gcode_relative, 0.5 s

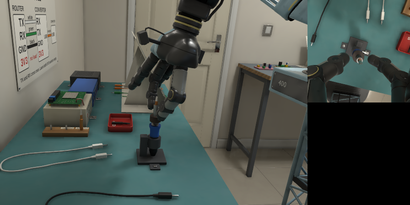R 591 69 991, 27 -2 -96, 20 -98 7, 36, tips 0 -31 176, 30 114 166, 0 29 178, -30 119 162. Camera 717 628 1186, -19 -93 -31, -98 18 6

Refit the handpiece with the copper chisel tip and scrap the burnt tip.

G91 G1 X2.7 Y-0.6 Z-14.9 A0.6 B10.4 C0.5 S32.9
M100 (thumb) 0.0 3.6 0.1
M100 (index) 0.0 5.0 -4.5
M100 (middle) 0.0 -2.1 0.1
M100 (ring) 0.0 2.5 -2.3
